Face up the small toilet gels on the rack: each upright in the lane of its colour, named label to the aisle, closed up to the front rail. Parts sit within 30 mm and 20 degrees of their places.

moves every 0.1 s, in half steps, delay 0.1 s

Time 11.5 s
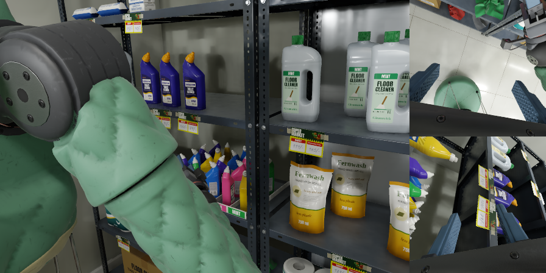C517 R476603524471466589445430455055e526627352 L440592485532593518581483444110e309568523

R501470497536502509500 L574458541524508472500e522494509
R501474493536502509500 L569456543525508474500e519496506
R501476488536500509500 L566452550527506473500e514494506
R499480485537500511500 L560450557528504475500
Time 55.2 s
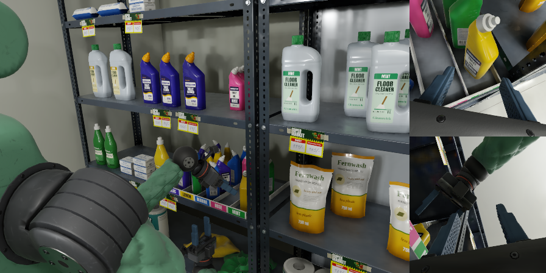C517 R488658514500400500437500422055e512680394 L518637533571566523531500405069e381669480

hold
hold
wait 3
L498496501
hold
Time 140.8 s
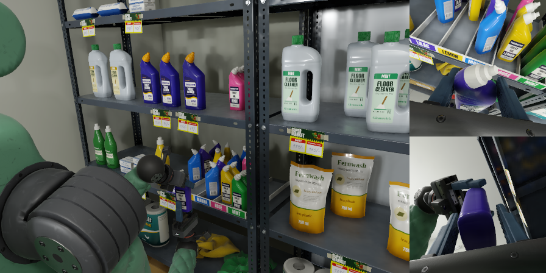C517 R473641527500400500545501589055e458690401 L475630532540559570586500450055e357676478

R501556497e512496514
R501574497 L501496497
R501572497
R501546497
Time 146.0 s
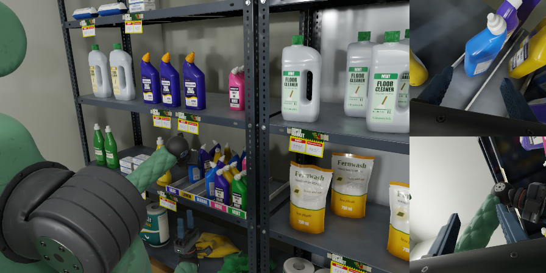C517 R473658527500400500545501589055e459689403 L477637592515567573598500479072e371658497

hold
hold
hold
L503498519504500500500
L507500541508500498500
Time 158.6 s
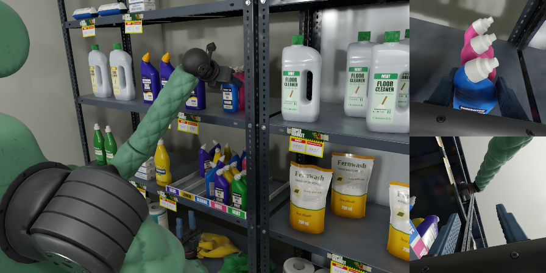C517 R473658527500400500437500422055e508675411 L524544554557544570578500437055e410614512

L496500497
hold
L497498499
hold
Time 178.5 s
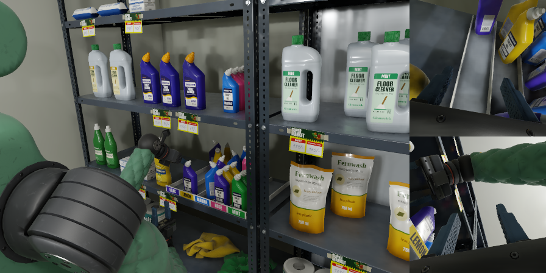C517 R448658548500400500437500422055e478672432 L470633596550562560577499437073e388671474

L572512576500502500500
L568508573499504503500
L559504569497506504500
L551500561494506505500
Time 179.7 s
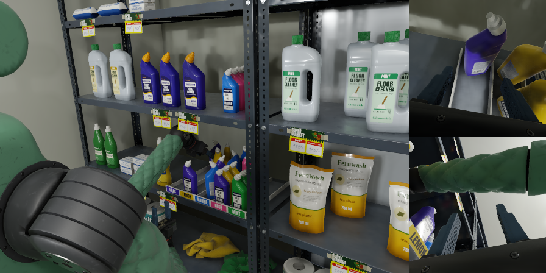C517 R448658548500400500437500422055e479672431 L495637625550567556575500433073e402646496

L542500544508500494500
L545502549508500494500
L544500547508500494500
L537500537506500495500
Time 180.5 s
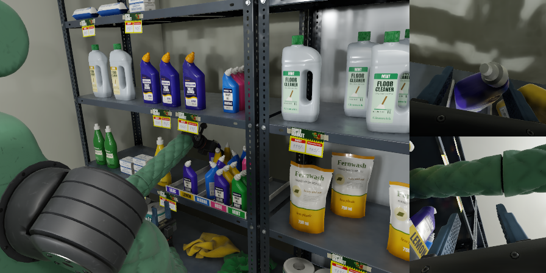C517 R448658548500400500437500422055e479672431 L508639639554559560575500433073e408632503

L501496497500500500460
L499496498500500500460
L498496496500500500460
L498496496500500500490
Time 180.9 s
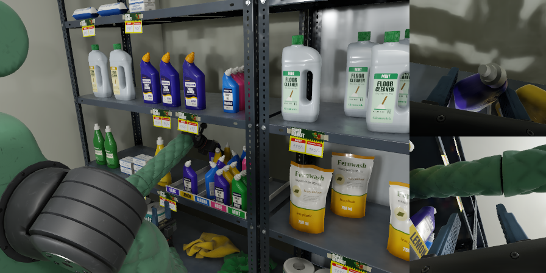C517 R448658548500400500437500422055e479672431 L508639639554559560575500433057e408632503

L500496496500500500490
L497494495500500500490
R497498495 L490488485
R496498493500504500500 L480482474
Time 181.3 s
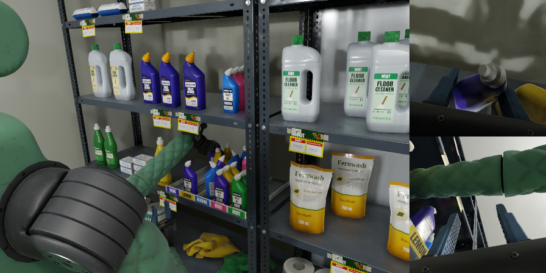C517 R448658548500400500437500422055e479672431 L508639639554559560575500433057e408632503

R497496495500522500500 L467480456502500499500
R498496496500546500500 L453478443504500498500
R498496496500574500500 L445484431e474568457
R499496498500594500500 L440486425503500496500
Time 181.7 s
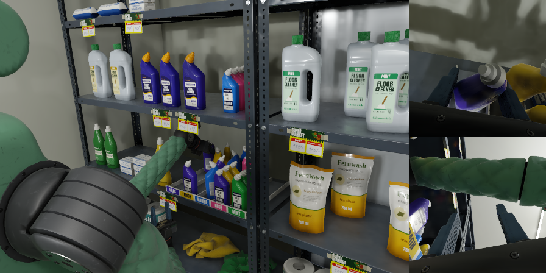C517 R447658547500400500425500434055e477674430 L501636631554558561575500434057e404643497

R499496498500604500500 L435488421
R501498497500608500500 L429488417
R501498497500608500500e455500505 L427486414502498499500
R501498497500608500500 L428484411
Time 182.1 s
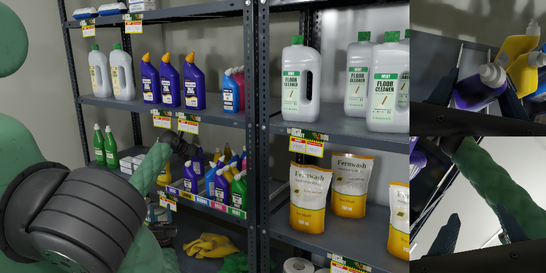C517 R447657547500400500400500501055e469677427 L487634614555557562575500434057e396659485

R499496498501608502500 L431484412500500500500
R501496497501608502500 L431484412499500503500
R499498498499602503500e464496509 L435486416497500504500
R502498499498600501500e488494513 L439488414
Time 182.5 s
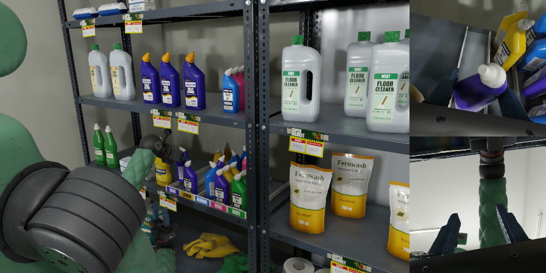C517 R447658547500400500438500579055e459678426 L470630594554557562575500434057e387671474

R502496499500596500500e503492514 L448490414498502501500e475534455
R503496496500596500500e498492514 L454492413e477534451
R503496496500586500500e497492515 L458496409
R500496496500570500500e501492515 L460498404499500503500
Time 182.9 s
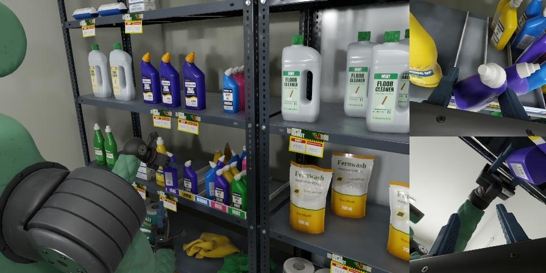C517 R447658547500400500496500600055e458679425 L460629578554558561575500434057e380680463

R501496497502544499500 L466498407
L473500415
L481502431500502500500
L486502446
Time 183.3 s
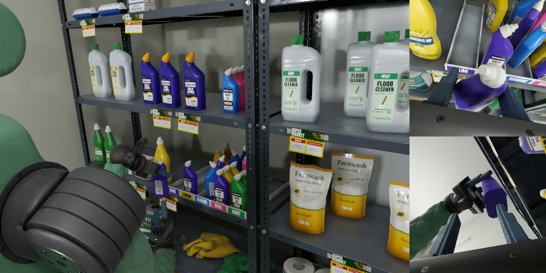C517 R447658547499400500531500595055e458678426 L452630557554559561575500434057e375686451

L494500467
hold
hold
hold
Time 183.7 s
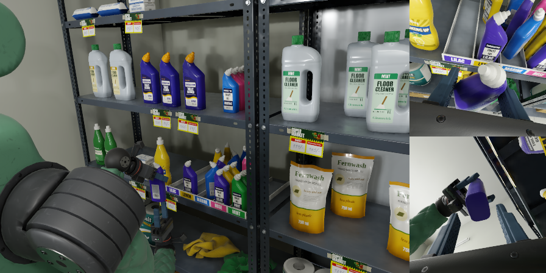C517 R447658547499400500530500595055e458678426 L451630552554559560574500433057e373689446

hold
R500496496
hold
R500496496
hold
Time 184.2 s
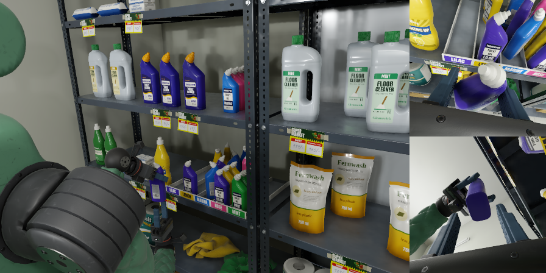C517 R447658547499400500530500595055e458678426 L451630552554559560574500433057e373689446

hold
R501490497500502500500
R500460500501506502500
R500428500501508502500
R499418498500508500500e504504496
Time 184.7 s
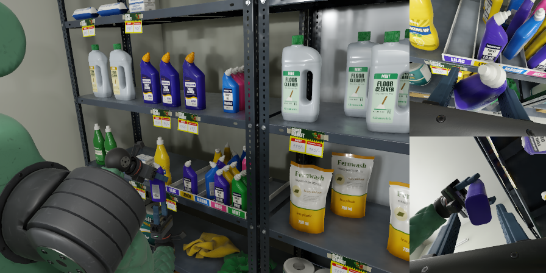C517 R447652548500400500533500594055e457679425 L451631552554559560574500433057e373689446

R503428496498508501500e507502496
R504456498500506500500e504498503
R501482497e500494509
R499498498500500500500e501494511
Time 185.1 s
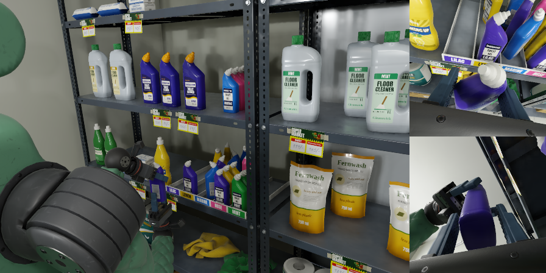C517 R447641547500400500538500593055e458680422 L451630552554559560574500433057e373689446

R501496497500500500460
R501496497500500500460
R501496497500500500460
R501498497500500500460
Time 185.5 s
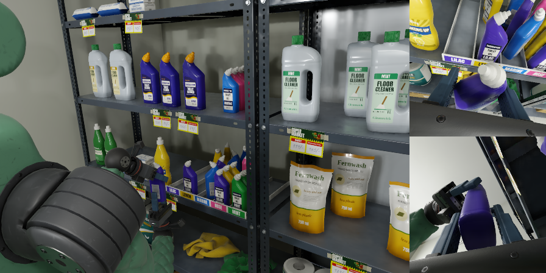C517 R447641548500400500538500593038e458680422 L451630552554559560574500433057e373689446

R501498497500500500490
R501498497500500500490
R501496497500500500490 L501496497500500500520
hold
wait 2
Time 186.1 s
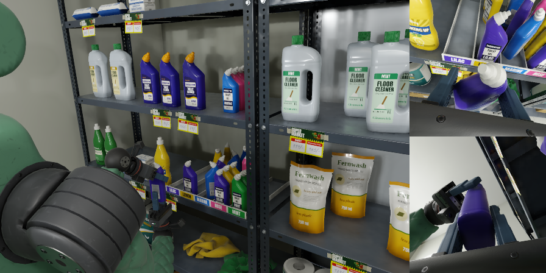C517 R447641548500400500538500593036e458680422 L451630552554559560574500433065e373689446

R501496497501496502500 L500496496500498500500
R501496497501478502500 L498492496500494500500
R501494497500454500500 L496490496500490500500
R501494497500424500500 L496492497500492500500
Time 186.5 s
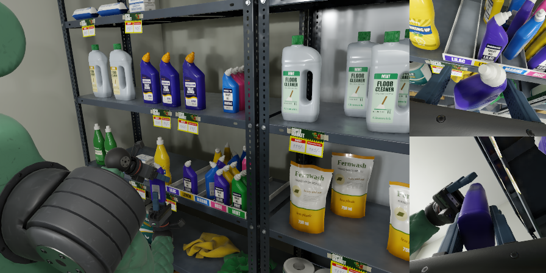C517 R447641548501400500531500595036e458680422 L450630552553559561576500434077e373689446

R503494496502402499500e557486520
R501496497502392499500 L501496497
R501496497500390500500
R501494497500390500500e556476523
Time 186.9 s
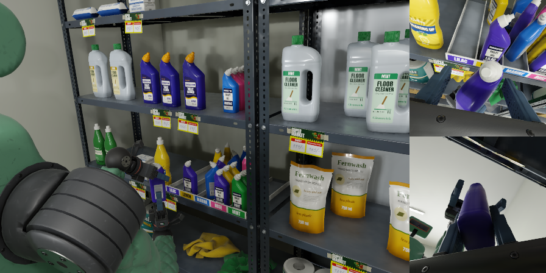C517 R447641548500400500467500594036e469679424 L450629552551559563578500437077e374689445

R500494496502392499500
R501494497502392499500
R499496498502388499500e548472527
R501496497502388499500
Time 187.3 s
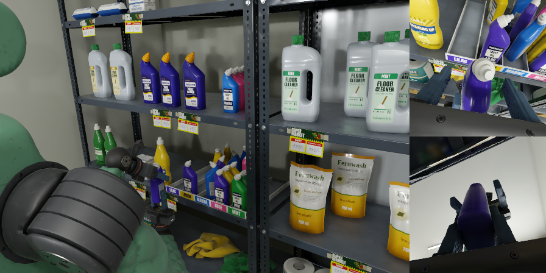C517 R447641548501400500409499541036e480675427 L450629552551559563578500437077e374688445

R501494497500392500500
R499494498500390500500e537468528
R501494497502394499500
R501494497502412499500
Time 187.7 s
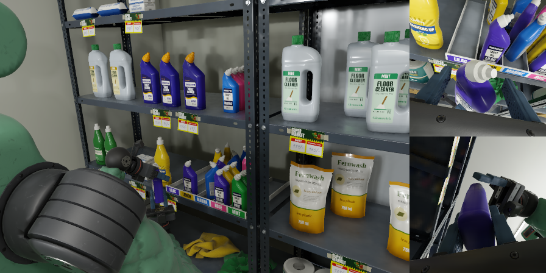C517 R447641548501400501408499462036e490670431 L450629552551559563578500437077e374689445

R500496496502436499500
R499494498500464500500
hold
hold
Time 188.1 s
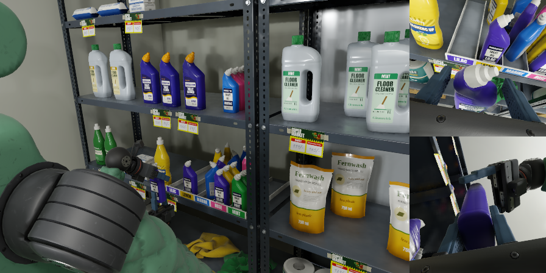C517 R447641548500400500437500423036e495666434 L450629552551559563578500437077e374689445

L499496498500500500460
L499498498500500500460
L501498497500500500460
L501496497500500500460
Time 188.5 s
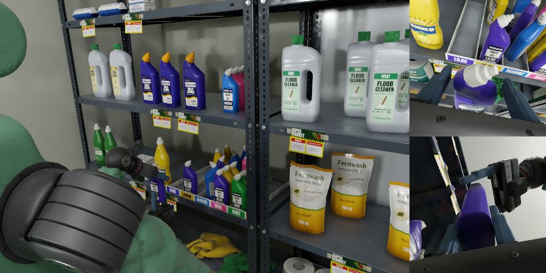C517 R447641548501400500437499422036e495666434 L450629552551559563578500437065e374689445

L501496497500500500460
L499496498500500500490
R501496497502500499519 L499496498500500500490
L499496498500500500490
hold
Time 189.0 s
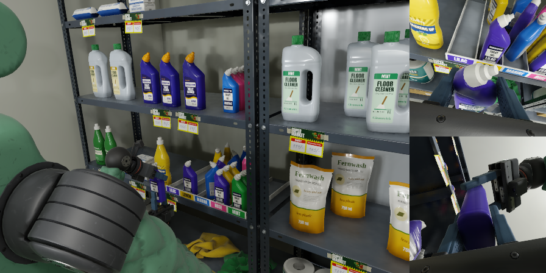C517 R447641548500400500437500422042e495666434 L450629552551559563578500437056e374688445

R498498496
R498502496
R499528498e483496511
R501556497e470500515
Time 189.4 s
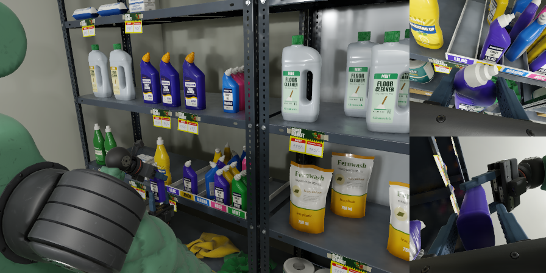C517 R447641548500400500437500422055e495666434 L450629552551559563578500437055e374688445

R501572497e456502515
R499574498e450502516 L501496497
R498544496e463498516
hold
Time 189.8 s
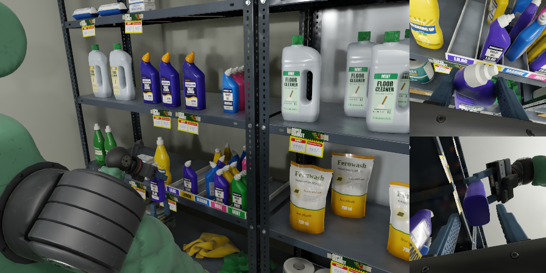C517 R447655548500400500437500422055e488667436 L450629552551559563578500437055e374688445

R501496497
hold
L500496500
L505494513
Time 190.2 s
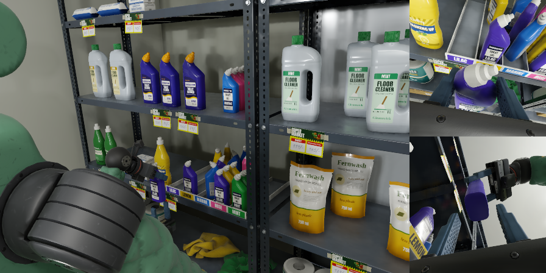C517 R447658548500400500437500422055e487667437 L450629552551559563578500437055e374688445

L510492529
L517492547
L523490562
L532488576e529470557
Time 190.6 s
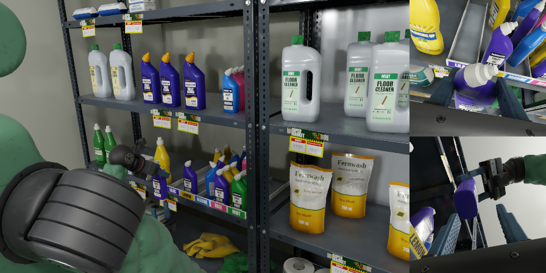C517 R447658548500400500437500422055e487667437 L451629556551559563578500437055e376686450

L536490585e533464560
L543494590e534460563
L549498592
L554504589
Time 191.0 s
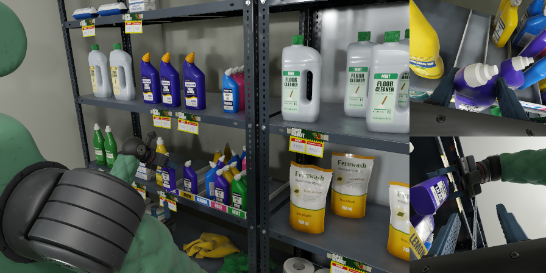C517 R447658548500400500437500422055e487666437 L458628574551559563578500437055e382679462

L558508587
L559514580
L559516576
L553518565
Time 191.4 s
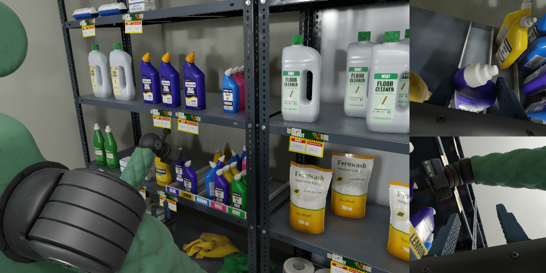C517 R447658548500400500437500422055e487667437 L470630593551559563578500437055e389671474

L548516554
L538514539
L527512527502500499500
L513508512
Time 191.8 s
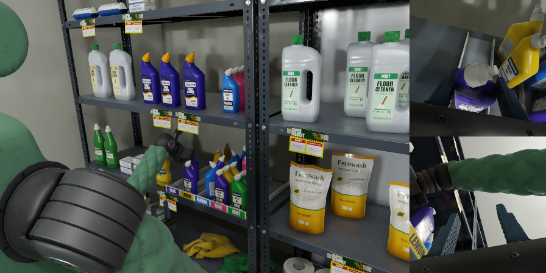C517 R447658548500400500437500422055e487667437 L481635608551559563578500437055e394664481

L503504501500500500514
L500500496
hold
hold
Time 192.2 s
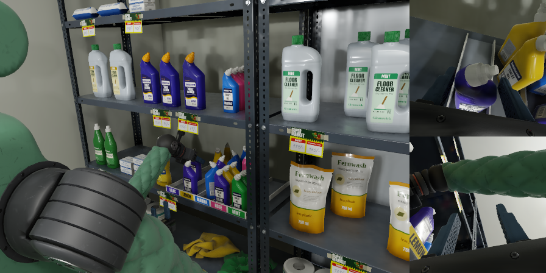C517 R447658548500400500437500422055e487667436 L484637610551559563578500437065e394663482

L500498500
hold
hold
hold
L489490483
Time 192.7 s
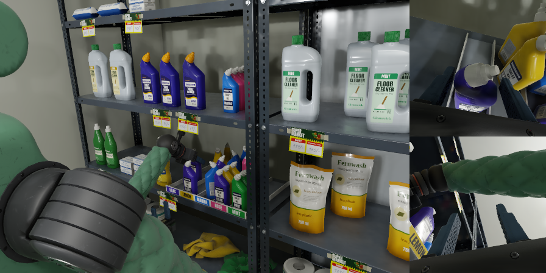C517 R447658548500400500437500422055e487667437 L484637610551559563578500437069e394663482

L477484469499498503500
L463480454
L452478446497498504500e486522478
L441484436
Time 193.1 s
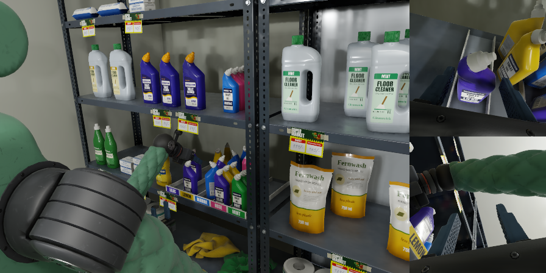C517 R447658548500400500437500422055e487667437 L479635605550560563578500438069e392666479

L433486431496500502500
L433494424495502503500
L438496422
L452500419497500504500
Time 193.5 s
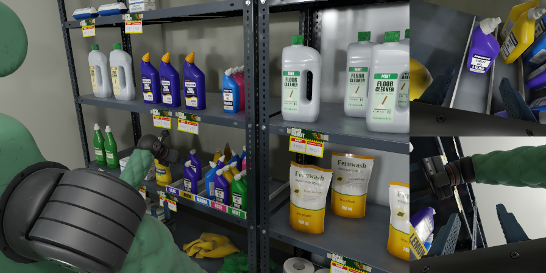C517 R447658548500400500437500422055e487667437 L466633590549562561578500438069e386674471

L469504417497500504500
L495504420496502502500
L516506420496502502500
L533508427497500504500e524510459
